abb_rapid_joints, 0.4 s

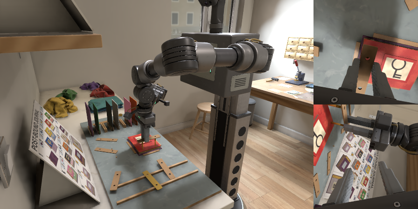R joints 34 46 -101 137 51 -22 83, 409 -83 980, 73 68 -6, -26 36 90, 46. L joints 97 7 -113 102 -67 2 3, 475 65 907, 1 0 -100, 0 -100 0, 23. Torso joints 763. Base. Camera 790 785 1371, -43 -83 -36, -88 47 -1
T_ROB_R: MoveAbsJ [34.1,46.0,-101.2,136.8,50.8,-22.0,82.5], vmax, fine, tool0;
T_ROB_R: g_MoveTo 46.4;
T_ROB_L: MoveAbsJ [97.0,7.3,-113.2,101.7,-66.9,1.9,3.2], vmax, fine, tool0;
T_ROB_L: g_MoveTo 22.8;
Set_torso [763.3];
Set_base [0.0,0.0,0.0];

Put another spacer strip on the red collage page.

T_ROB_R: MoveAbsJ [34.1,46.0,-101.2,136.8,50.8,-21.9,82.6], vmax, fine, tool0;
T_ROB_L: MoveAbsJ [96.3,7.2,-113.5,101.1,-66.6,1.4,2.8], vmax, fine, tool0;
T_ROB_L: g_MoveTo 0.0;
